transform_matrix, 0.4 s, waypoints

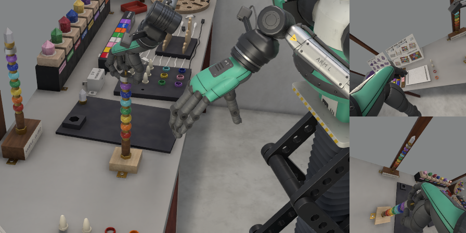R 523 -127 1055, 0 0 -100, 61 -79 0, 11, tips 17 29 106, 19 64 107, 7 45 62, -10 43 56, -22 42 50. L 433 250 1174, 0 0 -100, -100 0 0, 96, tips 15 12 123, 21 -106 124, 4 -106 125, -13 -107 122, -28 -104 102. Base. Camera 712 1075 1751, -21 -81 -55, -97 23 4
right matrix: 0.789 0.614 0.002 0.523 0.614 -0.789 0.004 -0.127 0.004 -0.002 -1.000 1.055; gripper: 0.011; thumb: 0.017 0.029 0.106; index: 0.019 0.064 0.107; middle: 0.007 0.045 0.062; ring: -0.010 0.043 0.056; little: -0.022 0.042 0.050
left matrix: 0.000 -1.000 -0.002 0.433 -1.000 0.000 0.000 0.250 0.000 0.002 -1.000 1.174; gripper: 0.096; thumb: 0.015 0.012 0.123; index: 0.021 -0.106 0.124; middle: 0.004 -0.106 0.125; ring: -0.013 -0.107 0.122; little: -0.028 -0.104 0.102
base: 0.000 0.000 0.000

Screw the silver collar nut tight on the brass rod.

right matrix: 0.853 0.523 0.005 0.523 0.523 -0.853 0.001 -0.127 0.005 0.002 -1.000 1.056; gripper: 0.000; thumb: 0.021 0.050 0.095; index: 0.022 0.043 0.094; ring: -0.011 0.042 0.057; little: -0.021 0.042 0.051
left matrix: 0.000 -1.000 -0.002 0.432 -1.000 0.000 0.001 0.250 -0.001 0.002 -1.000 1.174
